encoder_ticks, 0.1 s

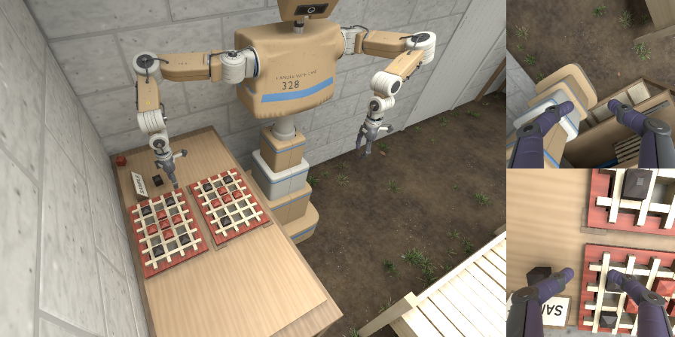R joints 79 113 -106 106 -63 -3 77, 109 -608 898, 0 0 -100, 100 9 0, 45, tips 0 -31 146, 0 31 146. L joints 105 14 -113 102 -69 10 -31, 367 143 977, 0 0 -100, 88 -47 0, 45, tips 0 31 146, 0 -31 146. Torso joints 573. Base. Camera 874 -635 1718, -61 32 -73, 45 89 1
2947,3332,842,3251,1331,2016,2921,45,0,-31,146,0,31,146,3244,2210,768,3213,1266,2161,1694,45,0,31,146,0,-31,146,573,0,0,2048

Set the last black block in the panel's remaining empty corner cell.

2933,3403,823,3198,1361,2055,2798,45,0,-31,146,0,31,146,3248,2211,770,3214,1264,2164,1694,45,0,31,146,0,-31,146,570,0,0,2048
